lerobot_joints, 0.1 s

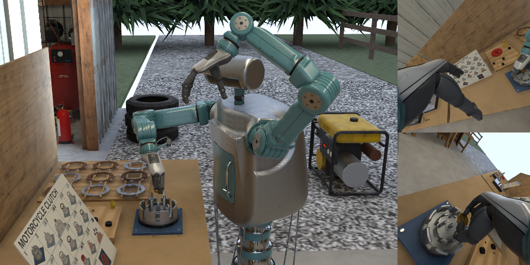R joints 91 18 -81 103 87 -61 -6, 414 68 116, 0 0 -100, 2 100 0, 14, tips 17 27 106, 18 66 108, 6 45 63. L joints 22 130 42 101 -52 94 -145, 325 306 496, 0 0 -100, -100 0 0, 96, tips 15 12 123, 21 -106 124, 4 -106 125. Torso joints 272. Base. Camera 777 1563 776, -31 -91 -28, -95 33 0
{"right_j1.pos": 90.9, "right_j2.pos": 18.3, "right_j3.pos": -80.7, "right_j4.pos": 103.2, "right_j5.pos": 87.3, "right_j6.pos": -61.2, "right_j7.pos": -5.6, "right_grip.pos": 14, "right_thumb_x.pos": 17.4, "right_thumb_y.pos": 26.9, "right_thumb_z.pos": 106.2, "right_index_x.pos": 17.5, "right_index_y.pos": 66.4, "right_index_z.pos": 108.3, "right_middle_x.pos": 6.2, "right_middle_y.pos": 44.8, "right_middle_z.pos": 63.4, "left_j1.pos": 22.0, "left_j2.pos": 130.0, "left_j3.pos": 42.2, "left_j4.pos": 100.6, "left_j5.pos": -52.3, "left_j6.pos": 93.5, "left_j7.pos": -145.5, "left_grip.pos": 100, "left_thumb_x.pos": 15.2, "left_thumb_y.pos": 12.0, "left_thumb_z.pos": 123.1, "left_index_x.pos": 21.2, "left_index_y.pos": -105.6, "left_index_z.pos": 124.2, "left_middle_x.pos": 4.1, "left_middle_y.pos": -106.2, "left_middle_z.pos": 125.3, "t1.pos": 272.4, "forward.pos": 0.0, "left.pos": 0.0, "turn_left.pos": 0.0}

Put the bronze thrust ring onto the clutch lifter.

{"right_j1.pos": 89.6, "right_j2.pos": 18.8, "right_j3.pos": -81.1, "right_j4.pos": 103.8, "right_j5.pos": 85.6, "right_j6.pos": -59.7, "right_j7.pos": -5.9, "right_grip.pos": 0, "right_thumb_x.pos": 17.0, "right_thumb_y.pos": 28.7, "right_thumb_z.pos": 105.3, "right_index_x.pos": 17.9, "right_index_y.pos": 62.0, "right_index_z.pos": 106.5, "right_middle_x.pos": 6.2, "right_middle_y.pos": 44.8, "right_middle_z.pos": 63.3, "left_j1.pos": 22.0, "left_j2.pos": 130.1, "left_j3.pos": 42.2, "left_j4.pos": 100.6, "left_j5.pos": -52.3, "left_j6.pos": 93.5, "left_j7.pos": -145.5, "left_grip.pos": 100, "left_thumb_x.pos": 15.1, "left_thumb_y.pos": 12.0, "left_thumb_z.pos": 123.1, "left_index_x.pos": 21.2, "left_index_y.pos": -105.6, "left_index_z.pos": 124.2, "left_middle_x.pos": 4.1, "left_middle_y.pos": -106.2, "left_middle_z.pos": 125.3, "t1.pos": 272.4, "forward.pos": 0.0, "left.pos": 0.0, "turn_left.pos": 0.0}
